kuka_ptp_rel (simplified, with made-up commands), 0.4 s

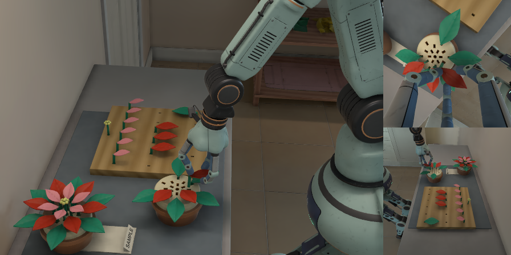R joints -10 6 134 -8 21 -164, 353 60 150, 18 1 -98, -98 -3 -18, 33, tips 0 -19 147, 24 15 147, -23 13 147. Torso joints 254. Base. Camera 318 1021 976, 5 -81 -59, -100 -7 2

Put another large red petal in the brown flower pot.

PTP_REL {A1 -0.53, A2 1.93, A3 -1.36, A4 -2.00, A5 1.55, A6 0.96}
GRIP(18.8)
